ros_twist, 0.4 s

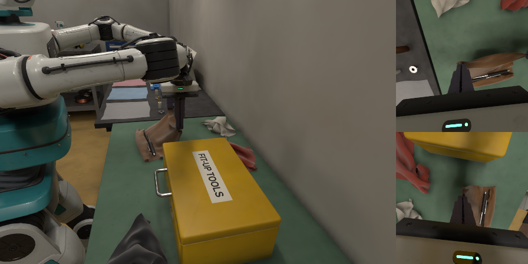R 503 -28 127, -1 0 -100, -98 20 1, 2. L 534 166 136, -1 1 -100, -21 -98 -1, 2. Base. Camera 215 -765 511, 40 79 -46, 90 -43 3

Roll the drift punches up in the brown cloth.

right_twist: {linear: {x: 0.070, y: -0.015, z: -0.075}, angular: {x: 0.00, y: 0.00, z: 0.00}}
right_gripper: {position: 0.000}
left_twist: {linear: {x: 0.079, y: -0.016, z: -0.078}, angular: {x: 0.00, y: 0.00, z: 0.00}}
left_gripper: {position: 0.003}
cmd_vel: {linear: {x: 0.000, y: 0.000}, angular: {z: 0.000}}
